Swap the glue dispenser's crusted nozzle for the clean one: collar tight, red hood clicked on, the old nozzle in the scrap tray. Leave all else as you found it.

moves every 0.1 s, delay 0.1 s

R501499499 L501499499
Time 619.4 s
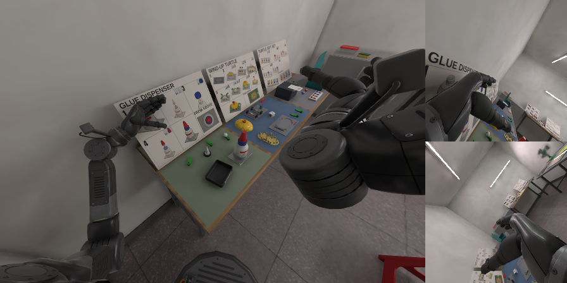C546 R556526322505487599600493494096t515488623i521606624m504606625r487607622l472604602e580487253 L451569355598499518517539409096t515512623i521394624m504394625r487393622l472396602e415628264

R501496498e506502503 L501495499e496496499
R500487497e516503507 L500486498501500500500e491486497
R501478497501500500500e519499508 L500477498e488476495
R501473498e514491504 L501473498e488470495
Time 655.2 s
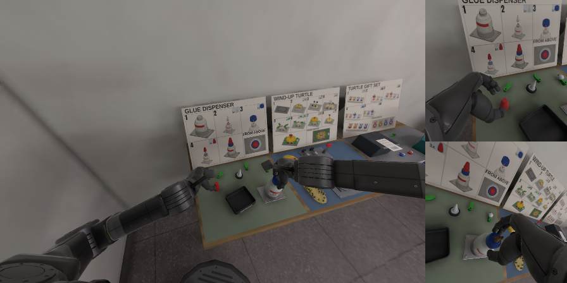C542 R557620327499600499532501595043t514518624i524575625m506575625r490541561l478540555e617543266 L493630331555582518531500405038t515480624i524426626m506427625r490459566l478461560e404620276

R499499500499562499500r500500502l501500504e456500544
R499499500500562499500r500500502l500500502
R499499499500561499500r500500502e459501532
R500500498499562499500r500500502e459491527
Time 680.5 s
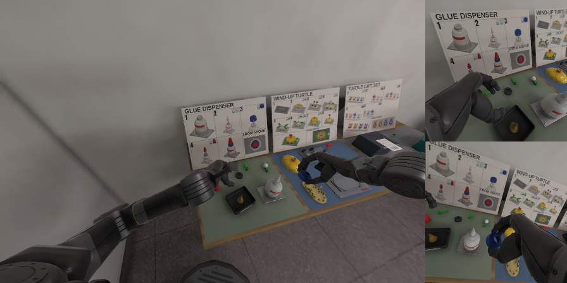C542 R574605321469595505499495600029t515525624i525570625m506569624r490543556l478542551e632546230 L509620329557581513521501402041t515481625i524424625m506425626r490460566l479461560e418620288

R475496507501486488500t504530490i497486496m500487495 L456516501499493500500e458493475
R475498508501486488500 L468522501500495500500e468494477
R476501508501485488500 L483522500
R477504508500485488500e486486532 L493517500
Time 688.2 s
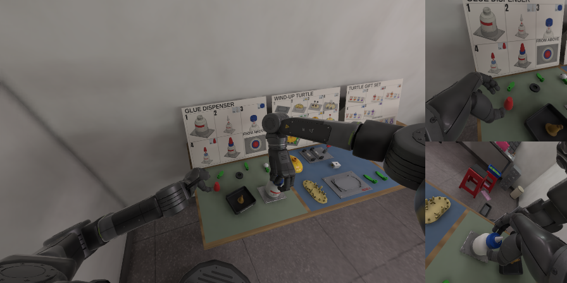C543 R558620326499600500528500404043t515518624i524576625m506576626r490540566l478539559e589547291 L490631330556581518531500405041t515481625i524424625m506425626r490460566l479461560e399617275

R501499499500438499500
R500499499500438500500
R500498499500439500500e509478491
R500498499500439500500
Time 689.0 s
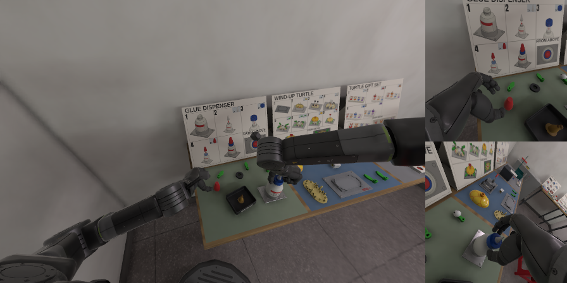C543 R558620327500600500592500539043t515518624i524576625m506576626r490540566l478539559e595534285 L490630330556581518531500405041t515481625i524424625m506425626r490460566l479461560e400617275

R500498498501443500500t501514498i499494499m500493498r500500498l500500498e543503463
R500498498501462500500t500501500i499500500m500499500r499500500l501500500
R501499499501484500500t501510498i500495499m500495499r500500499l501500499
Rt498497501i500500501m500501501r500500501l500500501
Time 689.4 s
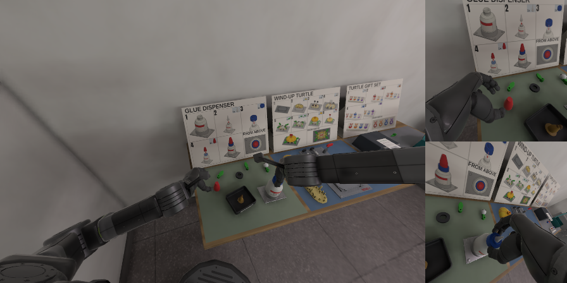C542 R557620326500600500543500590034t517524624i523572625m506572624r490540565l479539558e609534273 L490630330556581518531500405041t515481625i524424625m506425626r490460566l479461560e399617275

R500499501t498497501m500502501
Rt499509498i500497500m500496499
Rt502524494i499490498m500488497r500500497l501501498
Rt503533488i499485496m499484494
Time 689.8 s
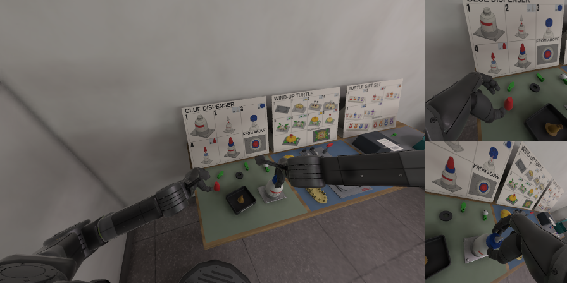C542 R557620326501600500541500591035t515522624i523572625m506572625r490540566l478539559e610534272 L490630330556581518531500405041t515481625i524424625m506425626r490460566l479461560e399617275

R501499500500504501500t503531489m499485495r500500497l501501497
R501499500500523501500t502532489i498485496m499484495r500500497l500500498
R501499501500545500500t502531489l500500498
R501500501499559499500i498486496r500500497l500500498
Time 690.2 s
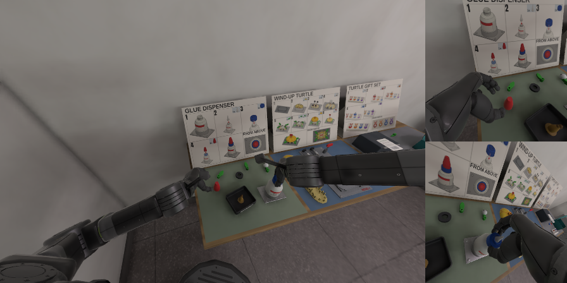C542 R557620327499600500550500587030t516525624i524570625m506570625r490540562l479540556e609535274 L490630330556581518531500405041t515481625i524424625m506425626r490460566l479461560e399617275

R500500500499562499500r500500497l500501498
R501499499500562500500e466513527
R501500499500563500500r500501498l500501498
R501500498500562500500e473506517
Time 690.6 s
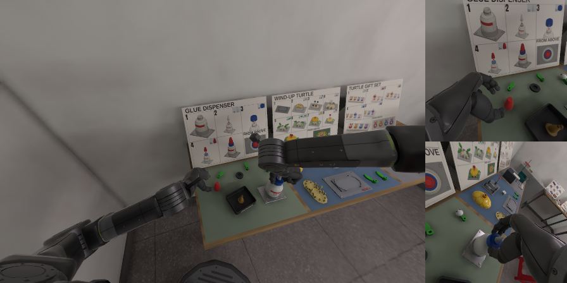C542 R558620327500600500597500524030t515525624i524569625m506570625r490540559l478541554e595539286 L490630330556581518531500405041t515481625i524424625m506425626r490460566l479461560e400617275

R500500498499561500500
R500499498500561500500t503531489i498488497m500486495r500501499l500501498
R500500498500561500500
R500500498500561500500
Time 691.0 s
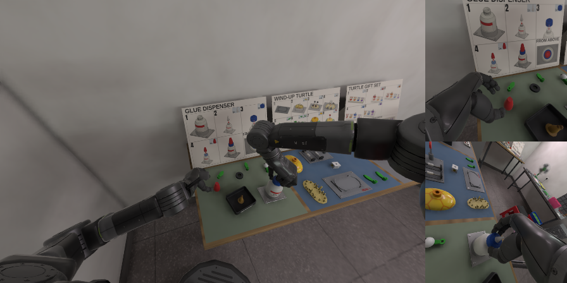C542 R558620327500600500583500444030t515525624i524569625m506570625r490541557l478541552e587544292 L490631330556581518531500405041t515481625i524424625m506425626r490460566l479461560e400618275

R500500498500561501500t503530489r499501499
R500500498500561501500
R500499498500561501500
R500499498500561500500
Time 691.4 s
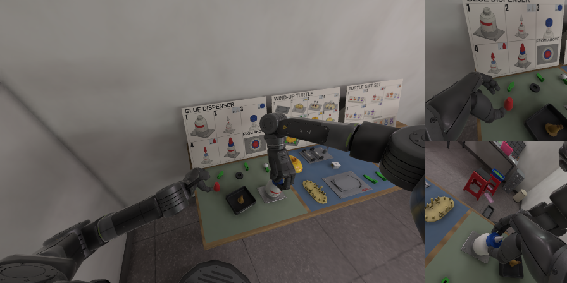C542 R558620326500600500514500401030t515525624i524569625m506570625r490542556l478542551e590550291 L490631330556581518531500405041t515481625i524424625m506425626r490460566l479461560e399617275

R499500499501562500500
R499500499501562500500
R499499499501562501500e541498466
R499499499501561501500
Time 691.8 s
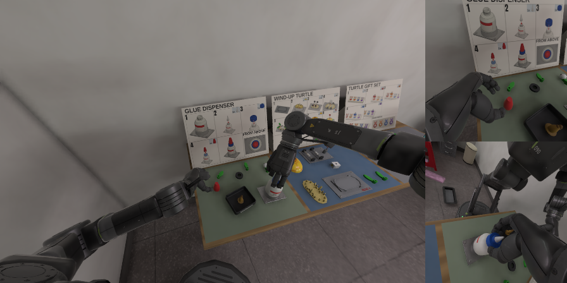C542 R558621327501600500436500423030t515525624i524570625m506570625r490542556l478542551e603553283 L490631330556581518531500405041t515481625i524424625m506425626r490460566l479461560e399617275

R499499499500560500500
R499499500500561500500
R499499500501558501500t502523493i498490497m500489496r500501500e525482463
R499499500501539501500t500508498i499497499m500496499r500501500
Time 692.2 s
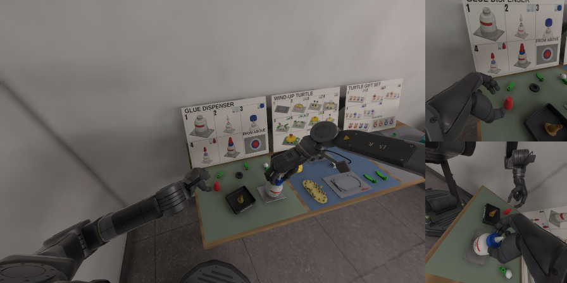C542 R558620326501600499400501495030t515525624i524569625m506570625r490542556l478542551e617550268 L490630330556581518531500405041t515481625i524424625m506425626r490460566l479461560e399617275

Rt500499500i500501500m500501500r500499500
R499499501t500499500i500501500m500501500r500499500
Rt501499500i500502500m500502500
Rt501499500i500503500m500502500
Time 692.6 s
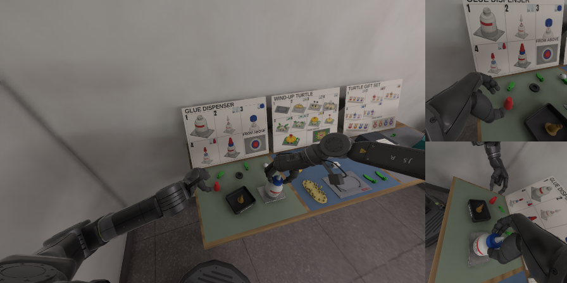C542 R558621327500600500404500529034t515522624i524571625m506571625r490542556l478542551e621546262 L490631330556581518531500405041t515481625i524424625m506425626r490460566l479461560e399617275

hold
Ri500501500
Ri500499500
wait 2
R500500499500478500500t500496500i500503500m500502500r500500503l500498503
R500500499500454499500t500497500r500499503l500499503
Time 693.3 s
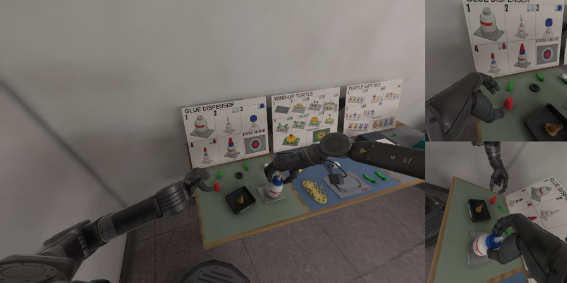C542 R557621327500600500404500529037t516521624i524572625m506573625r490542556l478542550e620546262 L490631330556581518531500405041t515481625i524424625m506425626r490460566l479461560e399617275

R499500500500440500500m500502500r500499507l501498505
R499499501500438500500l501499503
R499499500500438500500l501498503
R499499499500438500500r500500502l501499503
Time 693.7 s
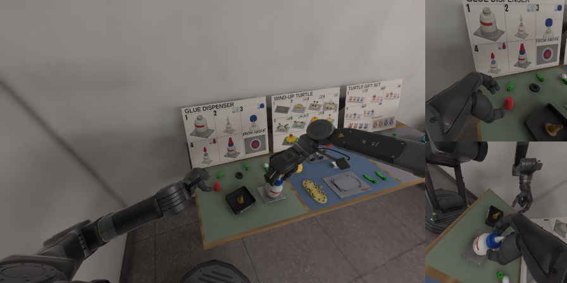C542 R558621327500600500408500461043t515518624i524575625m506576625r490541563l478540555e612552274 L490631330556581518531500405041t515481625i524424625m506425626r490460566l479461560e399618275

R499499498499438499500r500500502
R500499499500438499500r500500502e460495529
R500498499500438499500l500500501
R500498499500438499500l500500501e469486518
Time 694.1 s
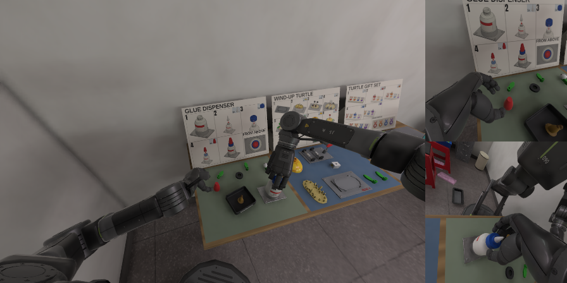C542 R557621327499600500467500406043t515518624i524575625m506576625r490541565l479539558e597553287 L490631330556581518531500405041t515481625i524424625m506425626r490460566l479461560e399618275

R500499499500439498500e473479513
R501499499500438498500
R501498499500439499500
R501499499500438500500
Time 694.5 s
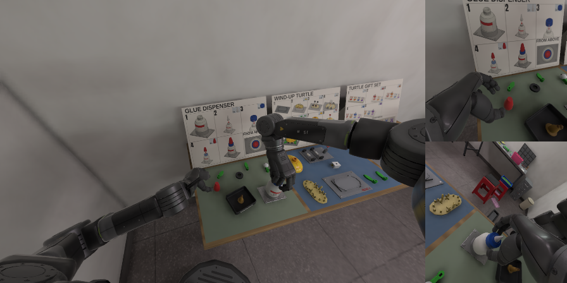C542 R557621326500600500548500412043t515518624i524575625m506576625r490541566l479539559e587546292 L490631330556581518531500405041t515481625i524424625m506425626r490460566l479461560e400617275

R501499499500439500500
R501499499500439500500e510481491
R501499499500440500500
R500499499501439500500e524486483
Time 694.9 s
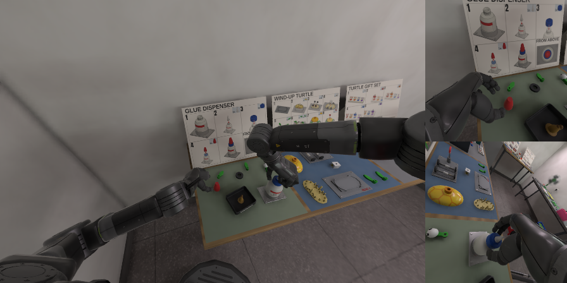C542 R558621327500600500597500477043t515518624i524575625m506576625r490541566l479539559e588540290 L490631330556581518531500405041t515481625i524424625m506425626r490460566l479461560e400617275

R500499499501439500500
R500499499501439500500t500503500i500498500m500497500
R501498499500439500500t500505499i499499500m500498499
R500499498500442500500t500514498i499494500m500494499r500500498l500501499e543504463
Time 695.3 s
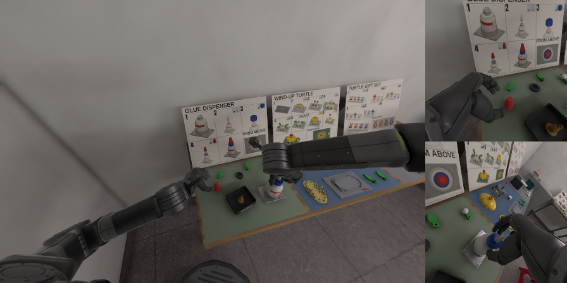C542 R558621327500600500583500557042t516518624i524575625m506575625r490541566l479539559e599534282 L490630330556581518531500405041t515481625i524424625m506425626r490460566l479461560e399617275

R501498499501461500500t500501500i499500500m500499500r500499500l500500501
R501499499t500508499i500497500m500496500r500500499l500500499
Rt498496500i500501500m500501500r500500501l500500501
Rt498497500i501499500
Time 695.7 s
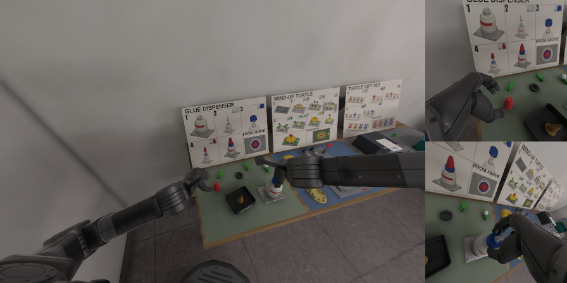C542 R557621327500600500540500592034t516523624i523573625m506572625r490540565l479539559e610536273 L490631330556581518531500405041t515481625i524424625m506425626r490460566l479461560e399617275

Rt499504500i500498500m500497500
Rt501519496i499492499m500491498r500500498l501500498
Rt503530491i498487497m500485495r500500497
R501499500500504500500t503531489i498486496m500485494l501500497
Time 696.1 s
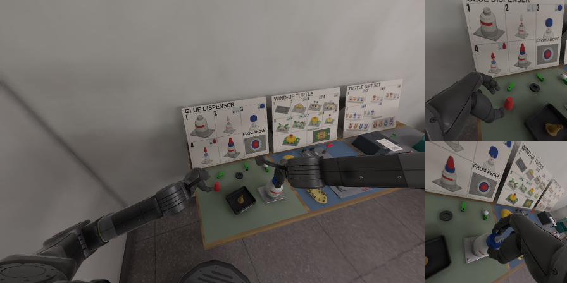C542 R557621326500600500541500591032t515524624i524571625m506571625r490540565l479539559e610536272 L490631330556581518531500405041t515481625i524424625m506425626r490460566l479461560e399617275

R501499501500523500500t503531489i499485496m499484494r500500497l501500497
R501499501500545500500r500500497
R500500501500558500500l500500498
R500500500500562499500t503532488r500500497l500500498
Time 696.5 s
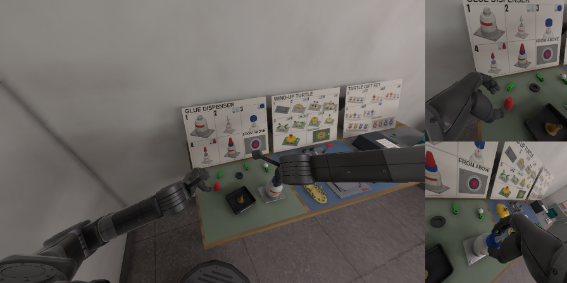C542 R557621327499600500564500577030t515525624i524569625m506569625r490540561l479539555e606537278 L490631330556581518531500405041t515481625i524424625m506425626r490460566l479461560e399618275

R501500500499563499500
R501500499499562500500r500501497l500501498e469509522
R501500499500562500500e472502517
R501500499500562499500e473497514
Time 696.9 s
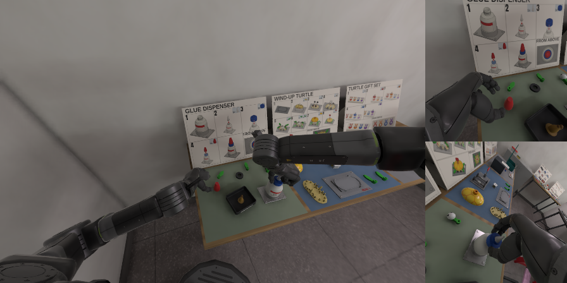C542 R558621327499600500600501504029t515525624i524569625m505570625r490540558l479539553e593542288 L490631330556581518531500405041t515481625i524424625m506425626r490460566l479461560e400618275

R500499499499562500500t504531489m500486495r500501499l500501499
R500499499500562500500e493511505
R500500498500561500500
R500500498500561500500t503529490i497487497r499501499l500501499
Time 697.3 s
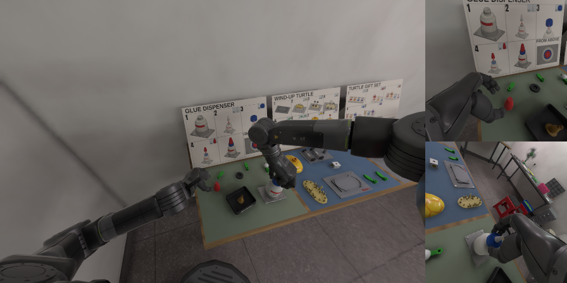C542 R558621327500600500569500428029t515525624i525569625m506570625r490542557l478541552e586544292 L490631330556581518531500405041t515481625i524424625m506425626r490460566l479461560e400617275

R500500498500561501500
R500500498500562501500e522509490
R500500498500561501500
R499500499500561500500t502528490m500487495r500501500
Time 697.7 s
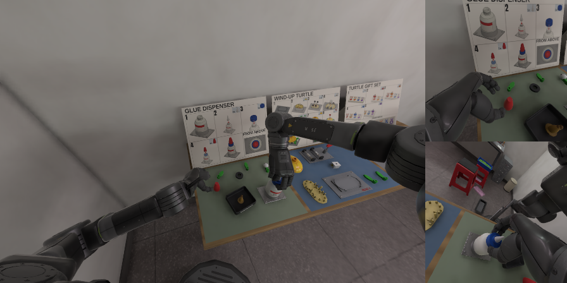C543 R558621326500600500493500400030t516525624i523570625m506570625r490542556l478542551e591549290 L490631330556581518531500405041t515481625i524424625m506425626r490460566l479461560e399617275

R499499499500561500500
R499499499501561501500
R499499499501562501500t502529490
R499499499501562500500
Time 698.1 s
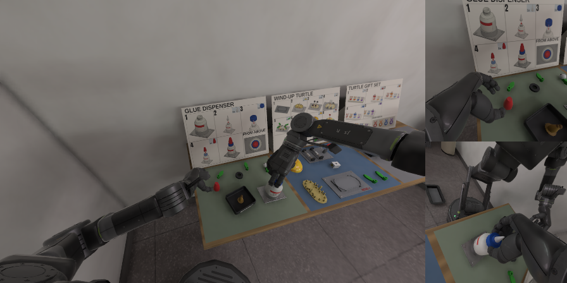C542 R558621327501600500422500438030t516525624i523570625m506570625r490543556l478542551e605549280 L490630330556581518531500405041t515481625i524424625m506425626r490460566l479461560e399617275

R499500499500561500500
R499499500501558501500t501522493i499490497m500490497
R499499500501539501500t500508498i500497499m500496499
R499499500501517501500t500499500i500501500m500501500
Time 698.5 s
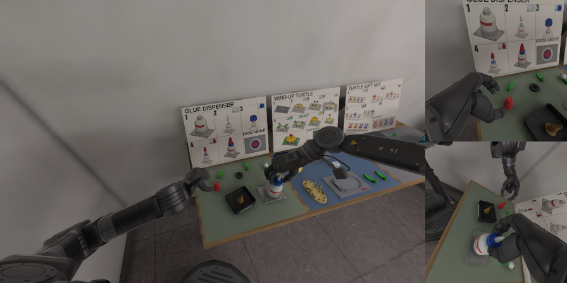C542 R558621327501600499401501515030t515525624i523569625m506570625r490543556l478542551e618545265 L490630330556581518531500405041t515481625i524424625m506425626r490460566l479461560e399617275

Rt501499500i500502500m500501500
Rt501499500i500502500m500502500
R499499500t501499500i500503500m500502500
Rt500499500
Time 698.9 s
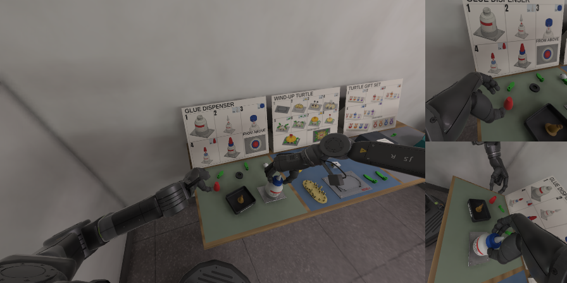C542 R557621327500600500404500529035t515521624i524572625m506572625r490543556l478542551e620543262 L490630330556581518531500405041t515481625i524424625m506425626r490460566l479461560e399617275

Ri500501500m500500499
Rm500499500
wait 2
R500500500500478500500t500497500i500502500m500503500r500498503l500499503
R500500500500456499500r500497504
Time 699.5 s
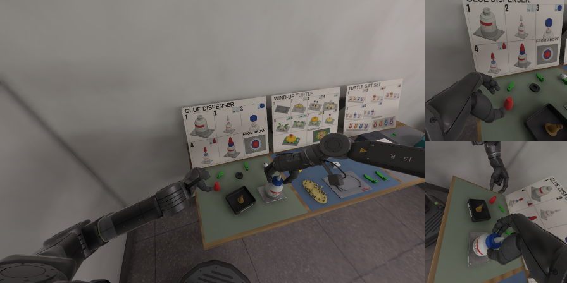C542 R557621327500600500404500528037t515520624i524573625m506572625r490543556l478542551e620543262 L490630330556581518531500405041t515481625i524424625m506425626r490460566l479461560e399617275

R499499500500443500500m500503500r500498507l501498506
R499499500500441500500l501499503
R499499500499441500500r500500504l500500503e463507539
R499499499499442500500l500500502
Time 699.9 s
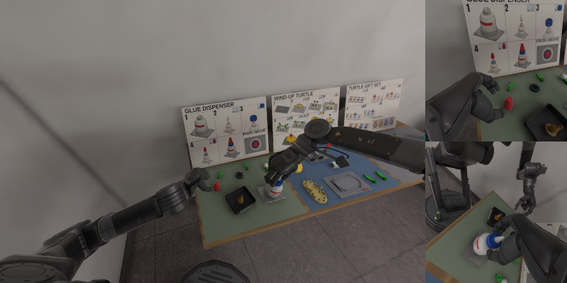C542 R558621326500600501411500454043t515518624i524575625m506575625r490540563l478540556e612550274 L490631330556581518531500405041t515481625i524424625m506425626r490460566l479461560e399617275

R499498499500442499500r500500502
R500499499500441499500
R500498500500441499500l501500501
R500499499500441499500r500500501e469491518
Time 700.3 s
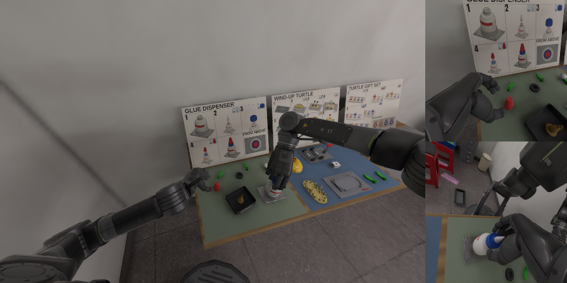C542 R558621326499600500470500405043t515518624i524575625m506575625r490540565l478540558e597551286 L490631330556581518531500405041t515481625i524424625m506425626r490460566l479461560e399617275

R500498499501441499500
R501498499501441499500l500499501
R501499499500441499500
R500499500500442499500
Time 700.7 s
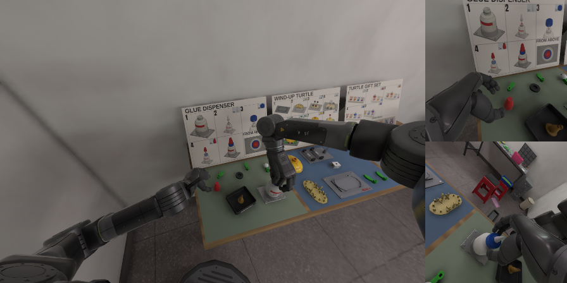C542 R558621326499600500548501412043t515518624i524575625m506575625r490540566l479539559e588548292 L490631330556581518531500405041t515481625i524424625m506425626r490460566l479461560e400617275

R500499500500442499500
R500499499501442500500e506482494
R500499498500442500500
R501499498500442500500
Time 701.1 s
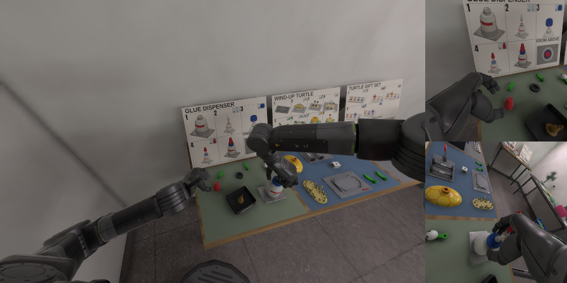C542 R558621327500600500596500473043t515518624i524575625m506575625r490540566l478539560e588542291 L490631330556581518531500405041t515481625i524424625m506425626r490460566l479461560e400617275

R500498499500442500500e520483484
R501498499501443500500
R501499499501442500500
R500500499500441500500
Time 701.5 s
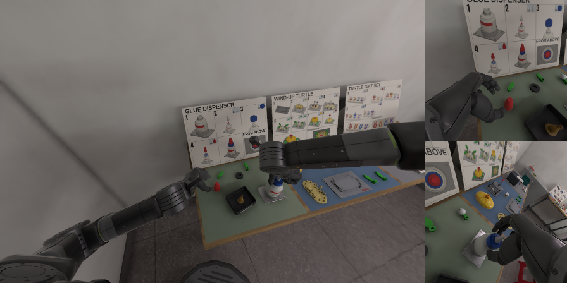C542 R558621327500600500587500549043t515518624i524575625m506575625r490540566l478539560e596536285 L490631330556581518531500405041t515481625i524424625m506425626r490460566l479461560e400618275

R500499499500441500500e542503463
R500498499500442500500t500503500i500498500m501498500e547516457
R501499499500442501500t500505500
R502499500501446501500t501514498i499494500m500494499r500500498l500501498
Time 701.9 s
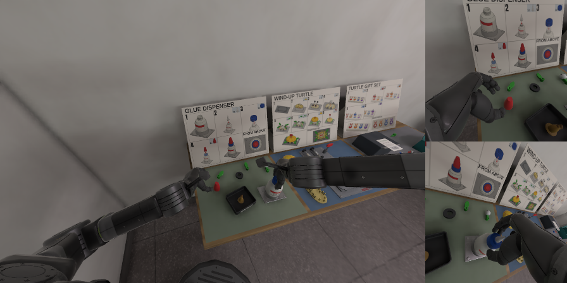C542 R557621326500600499525501597041t515519624i524574625m506574625r490540566l478539560e611536272 L490630330556581518531500405041t515481625i524424625m506425626r490460566l479461560e399617275

R502498501502464501500t500502500i500499500m500499500r500500499l501500500
Rt499498500r500500501
R500499501500497501500t498496500r500500501l500500501
hold
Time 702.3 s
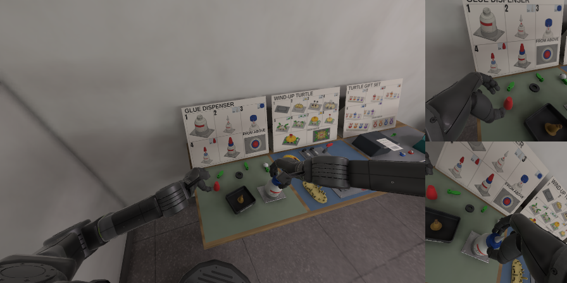C542 R557621327500600500484500599036t516522624i524573625m506573625r490540566l479539559e619537261 L490630330556581518531500405041t515481625i524424625m506425626r490460566l479461560e399617275

Rt500499500
hold
R500499500t500501500
Rt500502500i500498500m500498500
Rt500505500i500496500m500495500
Ri500496500
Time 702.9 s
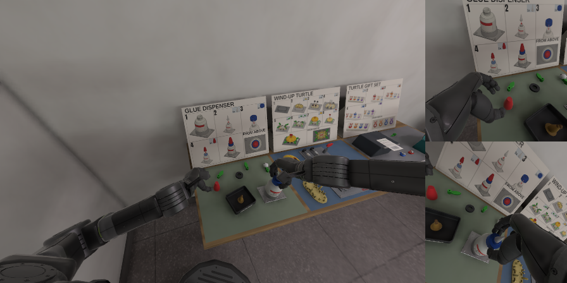C542 R557621327500600500484500599036t515521624i524572625m506572625r490540566l478539560e619537261 L490630330556581518531500405041t515481625i524424625m506425626r490460566l479461560e399617275

Rt500499500i500496500m500498500
Rt500505499i500498500m500497499
Rt501518496i499493498m499492497r500500497l501500498
Rt503530491i498487496m499486495
Rt503533489i498486496m499485495r500500497l501500497
R500499500500504500500i498485496m500484494r500500497
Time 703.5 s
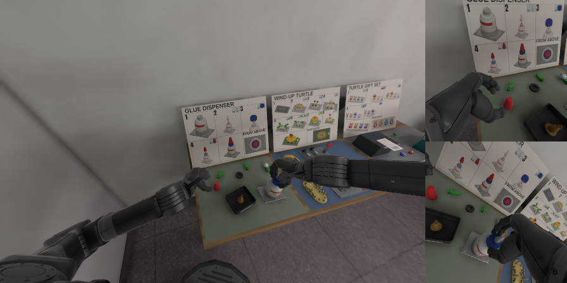C542 R557621327500600500484500599030t515524624i524569625m506569625r490540564l479539558e619537261 L490630330556581518531500405041t515481625i524424625m506425626r490460566l479461560e399617275

R500499500500522500500r500500497l501500498
R500500500500542499500r500500497l501501498e483507527 L500500500t500496500i500502500m500503500
R500500500500555500500r500500497l500500498 L503503501t500494499i499501500m500502499
R500500500500558500500t503531490l500500498e465503542 L506507501t501487498i499505500m500505499r500500498l500500498
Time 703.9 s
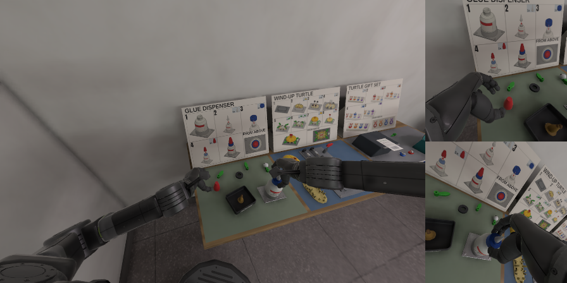C542 R557621327500600500511500599030t515524624i524568625m506569625r490540561l479540555e617539265 L490630330556581518531500405040t515481625i524425625m506426626r490460566l479461560e399617275

R500500500500559500500t503530490i498486496m499485495r500501497l500500498 L510512502t500499500i500501500m500501500r500500499l500501500
R500500500499559499500t504529490i498487496m499486495l500501498 L512514502t500494499i500503499m500504499r500500499l500500499
R500500499499559499500t504528491m499487495 L513515503t499506501i500501500m500500501r500500501l500500501
R500500499499559500500t504527492i498488497r500501499l500501499 L513515503
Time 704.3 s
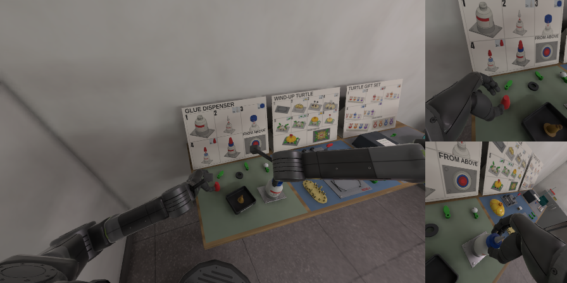C542 R558621327499600500578500562030t514524624i524568625m506569625r490541558l479540553e604541281 L494635331556581518531500405030t515473624i524428625m506429625r490460565l479461559e403620275

R500500499500559500500t503526492l500501499e468503522 L511513502t500505501
R500500499499558500500m500488496r500501499e468492518 L509510501t500498500i500501500m500503500
R500499499500559500500r499501499l500501499e472495515 L505505500t500494500i500504500m500506500
R500500499500558500500r499501499e480498510
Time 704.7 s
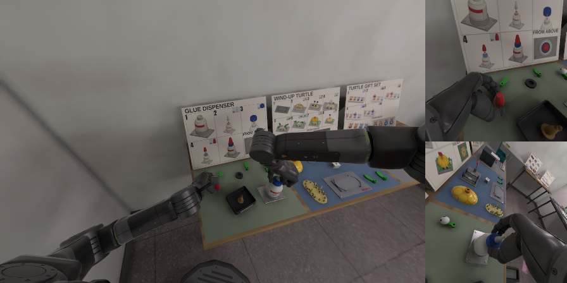C542 R558621327500600500599500488030t515524624i524568625m505569625r490542557l478541551e591543289 L498640332556581518531500405032t515477625i523429625m506430626r490460566l478461560e407622274

R500500499500559500500 Lt500495500i500504500m500506500
R500500499500558500500e496508503 Lt500501500i500504500m500501499
R500500499500558501500 Li500504500
R500500499500558501500 Lt500493498i500501499m500505498
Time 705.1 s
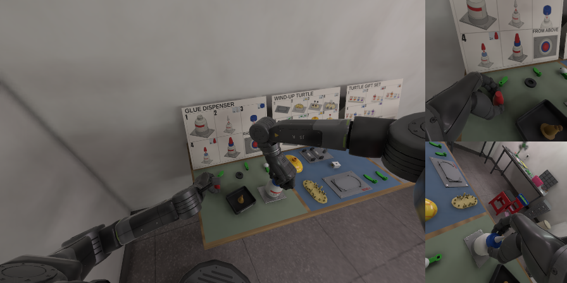C542 R558621327501600500561500421030t515524624i524569625m506569625r490542556l478542551e586544292 L498641332556581518531500405024t515473625i523434625m506434626r490460566l478461560e407623274

R500500499500558501500 Lt502480494i499506498m500510497r500499498l501500498
R499500499500558500500 Lt503469489i499511496m499515495r500500497
R499500499500558500500 Lt503468488i498514496m499517493r500500497l501500497
R500500499501558500500 L500498499t502473490i498512496m499516493r500500497
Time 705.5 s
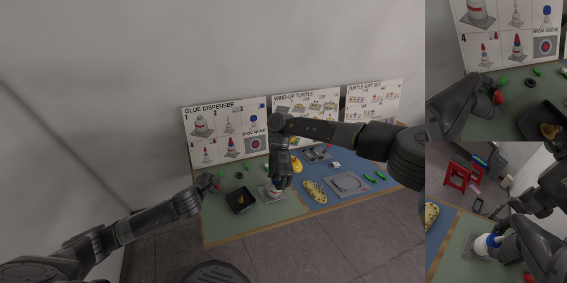C542 R558621327500600500487500401030t515524624i524569625m506569625r490542556l478542551e592549290 L498641332556581518531500405020t516470624i523436625m506434626r490460564l479461558e407623274

R500500499501558500500 L500494499t501480493i499509497m500513494r500500497l501500497
R500499499501559501500 L500489499t501481494i499508497m500513495r500500497
R500499499501559501500 L500479500t500482494i499507498m500512496r500500497l500500498
R500499499501557500500 L500472500t500482494m500511496r500499497l500500498e505495514
